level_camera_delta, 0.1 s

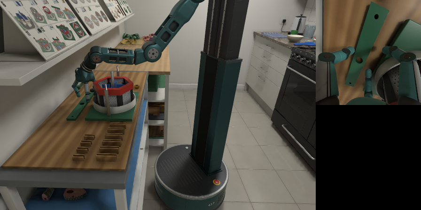R -374 473 992, -7 100 2, 98 7 -17, 78, tips 0 -47 152, 41 24 153, -41 24 153. Base. Camera 527, 0 47 88, 100 0 0

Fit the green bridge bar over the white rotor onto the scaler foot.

R490507471499487498500t500500501i500500500m500500500
